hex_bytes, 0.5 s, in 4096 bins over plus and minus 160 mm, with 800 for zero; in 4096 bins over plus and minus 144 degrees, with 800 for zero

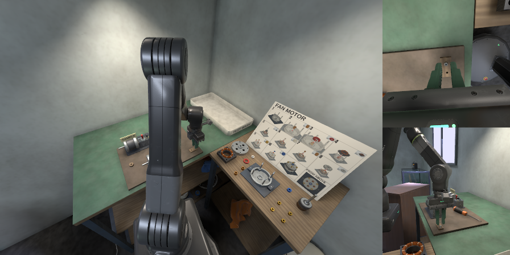R 23 629 562, 0 100 0, 52 0 -85, 16. Camera 1528, 0 66 75, 100 0 0

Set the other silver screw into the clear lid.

7FA7FC854800800800D9D
